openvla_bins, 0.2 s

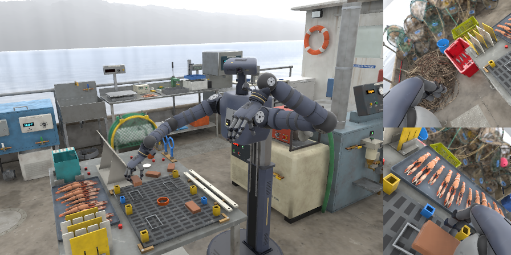R -311 287 1560, 4 96 29, -89 16 -42, 39, tips 16 20 124, 24 74 126, 6 74 125, -10 42 56, -22 42 51. L 193 31 1078, 3 96 29, 87 -17 47, 96, tips 15 12 123, 21 -106 124, 4 -106 125, -13 -107 122, -28 -104 102. Base. Camera 829, -3 -96 -29

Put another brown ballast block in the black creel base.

127 154 121 128 122 128 65 128 128 128 128 128 128 128 128 128 128 128 128 128 128 128 128 128 128 128 128 128 255 128 128 128 128 128 128 128 128 128 128 128 128 128 128 128 128 128 128
